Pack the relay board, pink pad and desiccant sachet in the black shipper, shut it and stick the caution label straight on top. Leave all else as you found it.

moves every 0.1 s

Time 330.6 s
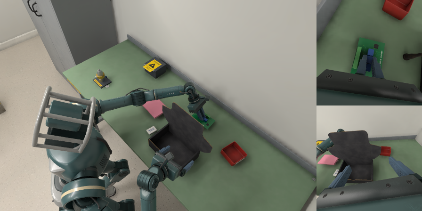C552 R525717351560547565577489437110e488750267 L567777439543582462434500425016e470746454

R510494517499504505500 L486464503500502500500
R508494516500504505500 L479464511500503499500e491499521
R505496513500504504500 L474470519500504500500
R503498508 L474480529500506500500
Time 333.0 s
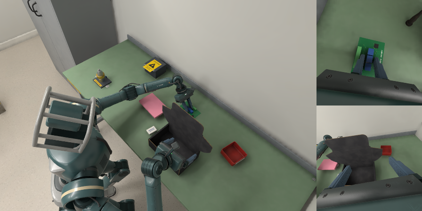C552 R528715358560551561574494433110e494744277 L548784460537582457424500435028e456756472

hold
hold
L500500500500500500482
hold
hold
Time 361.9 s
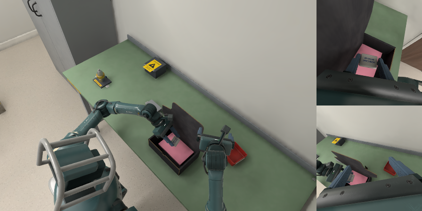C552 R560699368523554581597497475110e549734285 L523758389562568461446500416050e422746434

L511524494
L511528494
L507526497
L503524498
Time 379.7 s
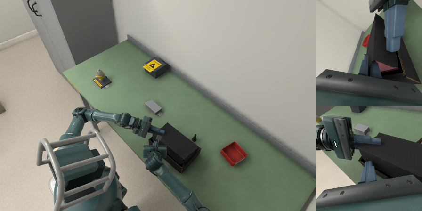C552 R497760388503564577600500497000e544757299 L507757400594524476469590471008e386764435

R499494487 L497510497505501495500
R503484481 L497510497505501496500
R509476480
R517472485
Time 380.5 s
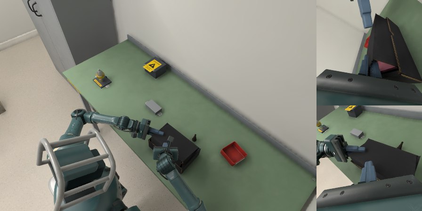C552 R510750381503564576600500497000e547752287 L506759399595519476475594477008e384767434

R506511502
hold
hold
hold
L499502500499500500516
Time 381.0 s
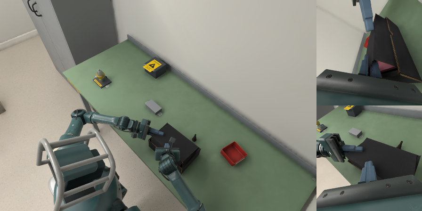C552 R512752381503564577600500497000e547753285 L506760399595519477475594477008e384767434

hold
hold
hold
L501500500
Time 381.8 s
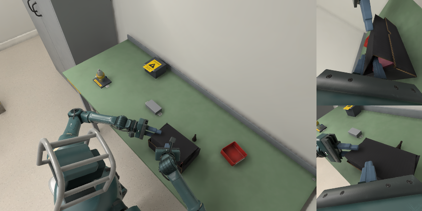C552 R512752381503564577600500496000e547753285 L501759400595519476475594477024e379765434

L472494507
R500501500 L472494507
L474495506
R499505499 L477493506
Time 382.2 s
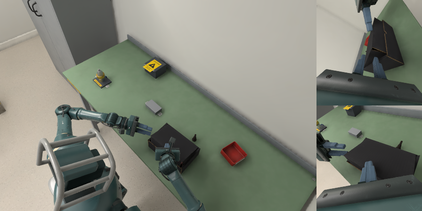C552 R512752381503564577600500496000e547754285 L490757403595519476475594476024e365756433

R497512497 L481488505
R495517496 L486483509501498501500
R495519496 L490479519501494503500
R497519497 L494481529501491504500
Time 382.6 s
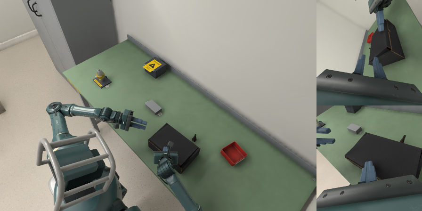C552 R510760380503564576600499496000e546757282 L483749409596522482474594476024e357748431

R498516498 L498485537501488505500
R499512499 L500490542501487505500
R500509500 L499493544501487505500
R500506500 L496496545501486505500
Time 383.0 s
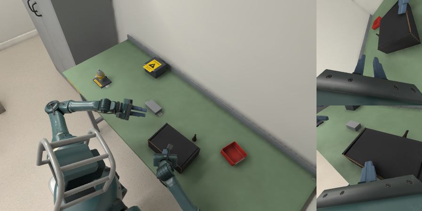C552 R510764379503564577600499496000e545760280 L482745428595530502472592472024e356745431

L494498545502486505500
R500497500 L493501546502487505500
R500487500 L493502546501487505500
R501475500501502500500 L492501545501487505500
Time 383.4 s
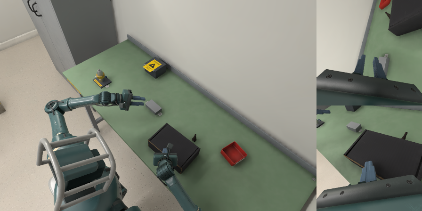C552 R510760379503564576600500496000e546759281 L479745448591537521471590468024e356744431

R502470499502505500500 L492501544502487505500e505496503
R507471496503509500500e504483507 L492502544502487505500
R517475492504513499500 L492501543501487505500
R524480491505513499500 L494500538501488505500
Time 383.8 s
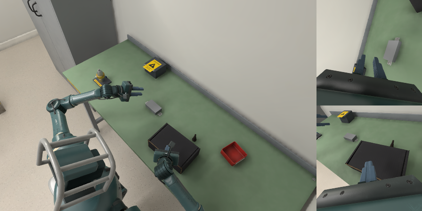C552 R515748377516560579598499481000e547752283 L475746467581543539470588464024e359743432

R525487494504511499500 L496499530501490504500
R520492497503508499500 L497499520501494503500
R509497498 L498500509500497501500
hold
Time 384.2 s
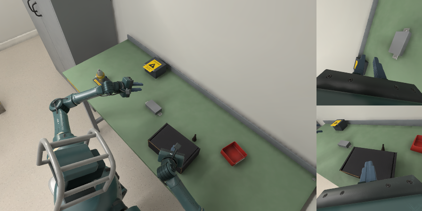C552 R521745375523557579596500472000e548751280 L474745474577546545470588462024e362743434

hold
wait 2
B499500499
B496503490
B492508473
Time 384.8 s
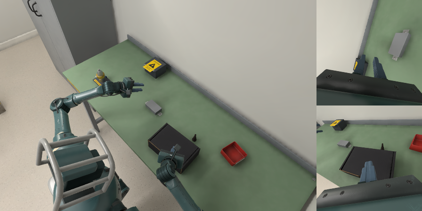C552 R521746373525557578595500470000e546751278 L476745473578546544469588463024e363743434

B487514456
B483517445
B482518442
R500500500 B484517447
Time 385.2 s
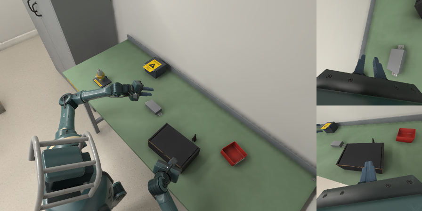C552 R519745356538557573589500454000e530751260 L492745463584545530464588469024e373743443

B487513458
B492508474
hold
hold
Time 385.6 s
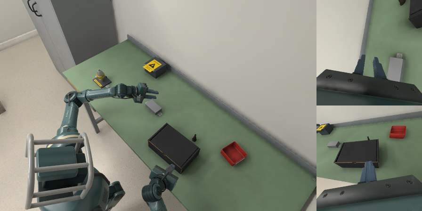C552 R518746350542557570586500449000e519751251 L497745458586545525462588471024e379743447

hold
hold
hold
hold
L496500514501498501506
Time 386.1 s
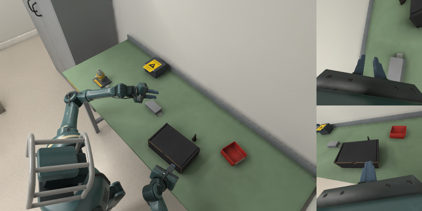C552 R518746351542557570586500449000e520751251 L497745459585546525462588471024e378743447

L492501529501496501500
L489503541501495502500
L486505549502493503500
L485507552502492503500
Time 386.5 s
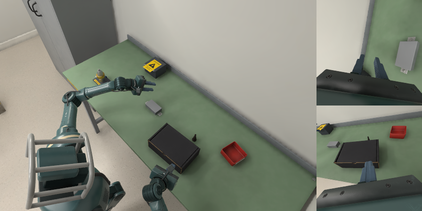C552 R518746351542557570586500449000e520751251 L492747475582548533461587470030e376743447

L484509552502491503500
L483512552502491503500
L482514551502491503500
L480516549502491503500
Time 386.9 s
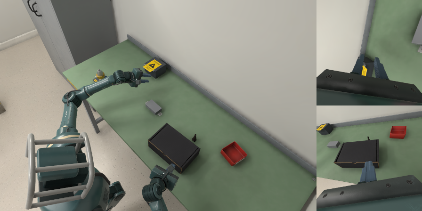C552 R518746351542557570586500449000e520751251 L483753501573550546461586467030e376743447

L479516547502490504500
L477517547502490504500
L477516545502491503500
L478514538502492502500
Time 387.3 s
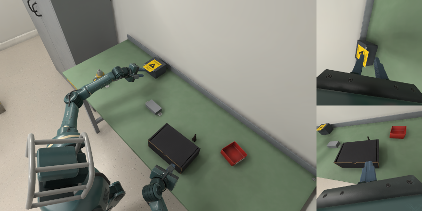C552 R518746351542557570586500449000e520751251 L473760521564553556462585464030e378745447

L483511529501494502500
L491505515
L497501505
hold
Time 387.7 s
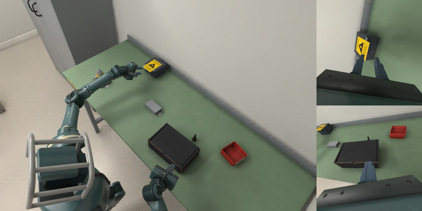C552 R518746351542557570586500449000e520751251 L470762527561553559462585463030e379745447

hold
L505505507
L511509514
L515510517500499500500
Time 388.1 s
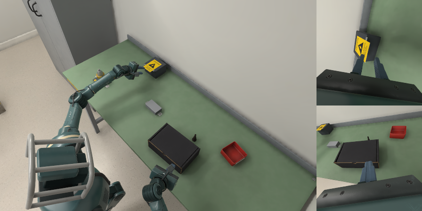C552 R518746351542557570586500449000e520751251 L473765531561553559462585463030e384746447

L514507517
L513505515
L512501513
L510497510
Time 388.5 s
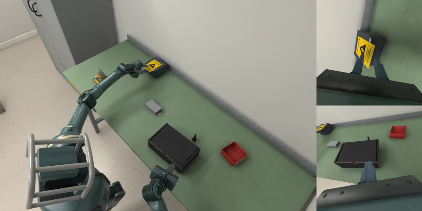C552 R518746351542557570586500449000e520751251 L478766537560553559462585462030e396747447

L507494507
L503495503
hold
L500500500
hold
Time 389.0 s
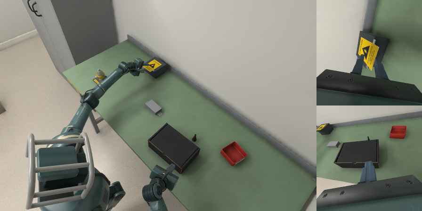C552 R518746351542557570586500449000e520751251 L480764538560553560462585462030e401746447

L500500500500500500470
hold
hold
hold
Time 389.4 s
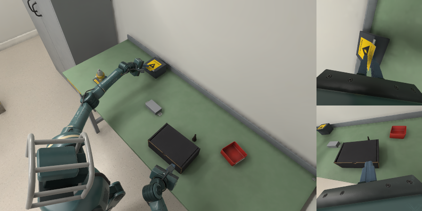C552 R518746351542557570586500449000e520751251 L480764538560553560462585462007e401746447

hold
L500501500500500500500
L499501499
R504501504500496500500 L499492499
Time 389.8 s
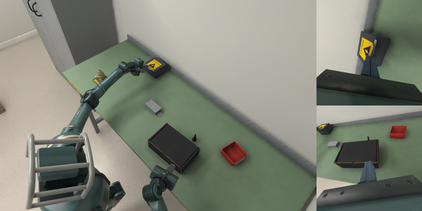C552 R518746351542557570586500449000e520751251 L480764539561552560463585464000e401746447

R507502507499492500500 L498480498
R509502508499490500500 L495469495
R510502509499488500500 L492465492
R511503510499487500500 L490462487
